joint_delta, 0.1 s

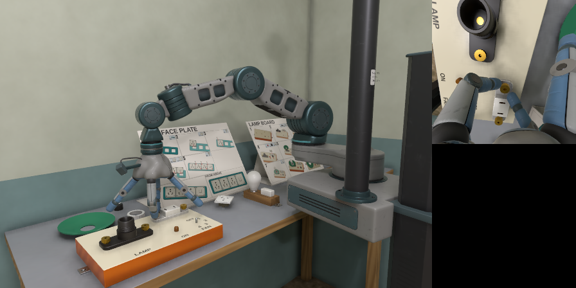R joints -12 -72 58 55 -1 67 108, 272 551 72, 0 0 -100, 92 -39 0, 22, tips 0 -20 157, 121 0 141, 0 21 157, -121 0 141. Torso joints 590. Base. Camera -506 765 374, 88 -46 -15, -47 -88 -2

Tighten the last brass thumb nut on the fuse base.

R499501501500501500424501t500499501i502500498m500500500r499500499 B500500500
